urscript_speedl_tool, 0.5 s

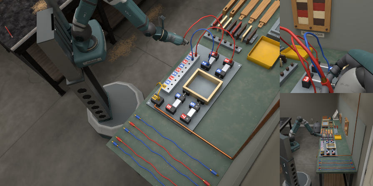R 82 1075 911, 48 77 42, 72 -7 -69, 1, tips 18 35 106, 18 57 108, 7 45 63. Base. Camera 2100, -14 87 48, 99 16 0

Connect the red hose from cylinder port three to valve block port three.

speedl(in_tool([-0.119, 0.103, 0.102, -0.20, 0.25, 0.20]), a=5)
rq_move(254)
set_thumb([0.000, 0.000, 0.000])
set_index([0.000, 0.000, 0.000])
set_middle([0.000, 0.000, 0.000])
set_base([0.000, 0.000, 0.000])
